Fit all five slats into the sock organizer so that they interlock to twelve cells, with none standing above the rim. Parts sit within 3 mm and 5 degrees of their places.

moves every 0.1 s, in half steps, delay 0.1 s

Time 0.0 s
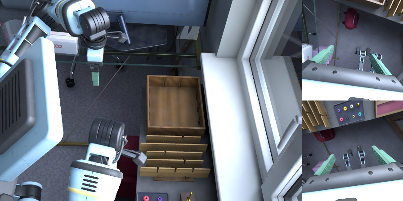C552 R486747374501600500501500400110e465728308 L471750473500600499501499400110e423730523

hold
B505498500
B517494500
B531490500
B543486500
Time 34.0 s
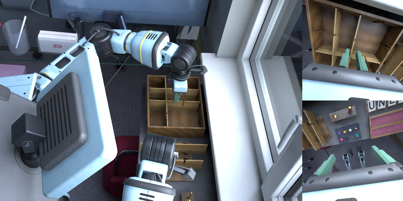C552 R515746364501600500501500400110e495727299 L542789478500600499502499400021e470745506

L498496417
L496500396e532486469
L497500384
L497498378
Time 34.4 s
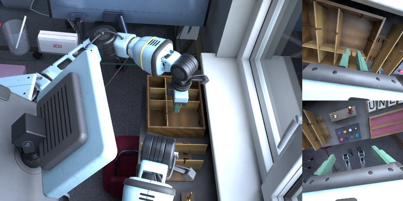C552 R515747364501600500501500400110e495728299 L541787464499600499502499400021e475742501

L497500378
L497500378e544490439
L498502382e540488436
L496504396e536492439
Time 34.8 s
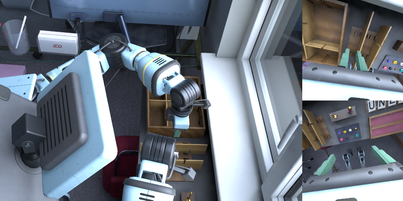C552 R515746364501600500501500400110e495727299 L540786434499600499502499400021e485741488

L498508415
L499504444
L499504471
hold
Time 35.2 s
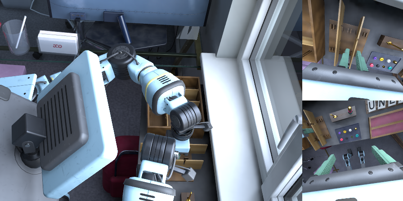C552 R515747364501600500501500400110e495728299 L540787415499600499502499400021e492740476

hold
hold
L500500500
hold
L500506500
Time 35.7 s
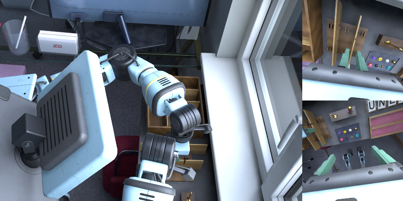C552 R515747364501600500501500400110e495728299 L539788414499600499502499400021e492740476

L502514500
L502524500
L502534500
L500540500
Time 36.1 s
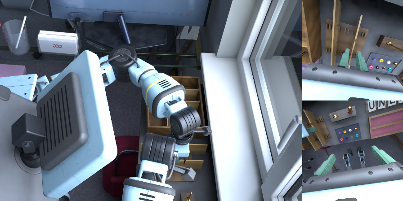C552 R515747364501600500501500400110e495728299 L540792414499600499501499400021e492741476

L500538500
L500528500
L500516498500500498479
L500508498
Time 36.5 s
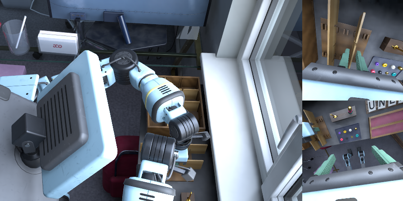C552 R515747364501600500501500400110e495728299 L540799414499600499502499400021e493745476

L500502500
hold
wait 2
L500498500
L500490500e498490500
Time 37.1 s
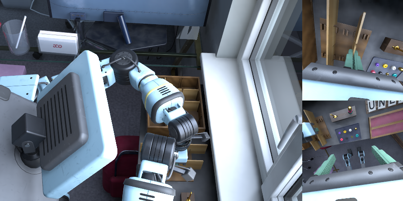C552 R515747364501600500501500400110e495728299 L540799414500600499501499400003e493746476

L500476500e499480496
L500454500
L498438500
L498428500
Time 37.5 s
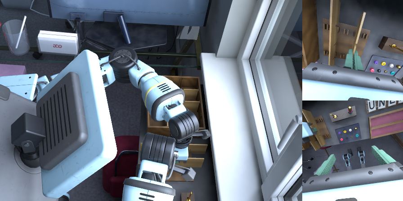C552 R515747364501600500501500400110e495727299 L540794414500600499502499400003e492742476

L499430504
L501448515
L503468532
L503488563e478492538
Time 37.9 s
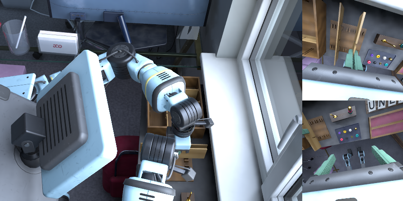C552 R515747364501600500501500400110e495727299 L540780415500600499501499400003e491737475

L503496589
L503500608
L506500613
L506504613e464508553
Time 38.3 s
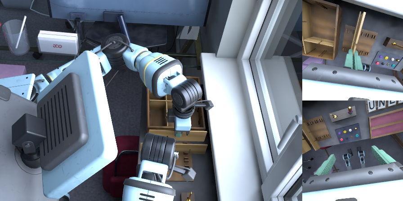C552 R515747364501600500501500400110e495728299 L541778433500600499502499400003e485737487

L504504610e461506550
L503504597e468506539
L503508579
L503506548
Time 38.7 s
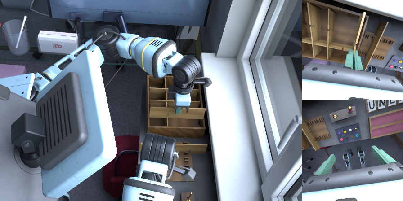C552 R515747364501600500501500400110e495728299 L542779457500600499501499400003e477739498

L501502521
L501500506
hold
hold
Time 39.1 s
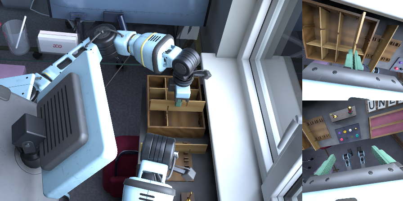C552 R515746364501600500501500400110e495728299 L542780464500600499502499400003e475740500

L500510500
L502520500
L502520500
L500516500
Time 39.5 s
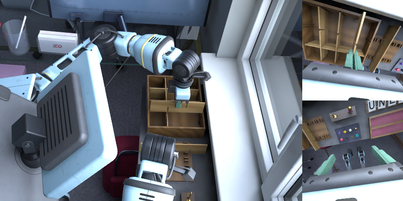C552 R515747364501600500501500400110e495728299 L543783464500600499502500400003e475741500

L500514500
L500514500
L500516500
L500518500
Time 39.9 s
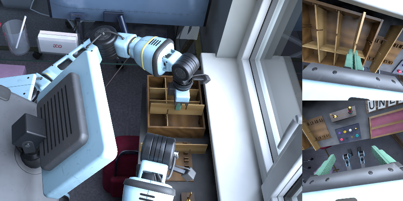C552 R515747364501600500501500400110e495728299 L542786464500600499501499400003e475743501

L500522500
L500526500
L500528500
L500528500
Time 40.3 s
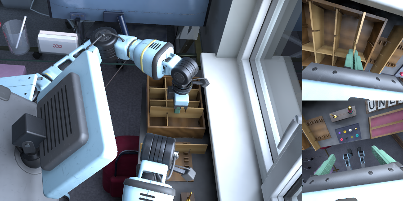C552 R515747364501600500501500400110e495728299 L542791464500600500502500400003e475745501

L500528500e500506502
L500528500e500506502
L500522500e500506502
L500518500
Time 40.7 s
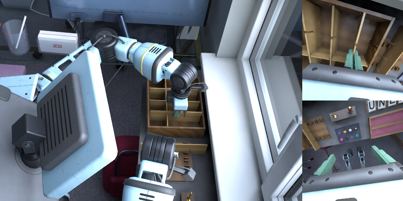C552 R515747364501600500501500400110e495728299 L542797464500600500502500400003e475747502

L500512500
L500510500
hold
hold
